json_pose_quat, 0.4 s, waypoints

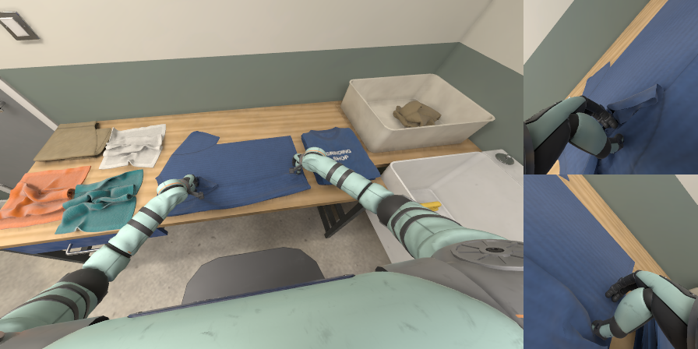R 533 -247 816, -2 0 -100, 100 -1 -2, 41, tips 13 13 105, 18 65 106, 3 68 105. L 493 218 818, 8 0 -100, -100 0 -8, 18, tips 14 -29 101, 17 -53 103, 4 -67 104. Base. Head -9 54. Camera 77 -11 1484, 55 -9 -83, -15 -99 0
{"right": {"position": [0.533, -0.247, 0.816], "rotation": [0.005, -0.710, -0.705, 0.007], "gripper": 0.041, "thumb": [0.013, 0.013, 0.105], "index": [0.018, 0.065, 0.106], "middle": [0.003, 0.068, 0.105]}, "left": {"position": [0.493, 0.218, 0.818], "rotation": [0.030, -0.705, 0.708, -0.029], "gripper": 0.018, "thumb": [0.014, -0.029, 0.101], "index": [0.017, -0.053, 0.103], "middle": [0.004, -0.067, 0.104]}, "base": [0.000, 0.000, 0.000], "head": [-0.150, 0.951]}

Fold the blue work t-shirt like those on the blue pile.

{"right": {"position": [0.534, -0.247, 0.816], "gripper": 0.030, "thumb": [0.013, 0.011, 0.105], "index": [0.018, 0.068, 0.105]}, "left": {"gripper": 0.006, "thumb": [0.014, -0.033, 0.102], "index": [0.017, -0.047, 0.102], "middle": [0.004, -0.056, 0.103]}, "head": [-0.151, 0.950]}
